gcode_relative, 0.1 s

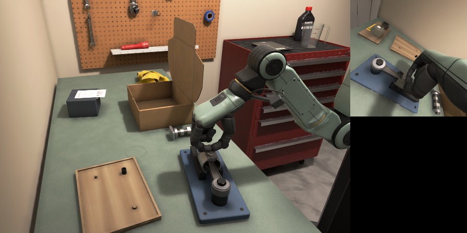R 546 -15 92, 0 0 -100, 99 -10 0, 0, tips 23 46 129, 25 63 131, 8 52 90, -13 48 80. Base. Camera 778 497 490, -23 -85 -47, -97 25 1

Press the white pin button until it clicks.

G91 G1 X0.0 Y0.0 Z0.0 A0.0 B0.0 C0.0 S0.1
M100 (thumb) -0.1 -1.6 -0.8
M100 (index) 0.5 -2.6 -0.7
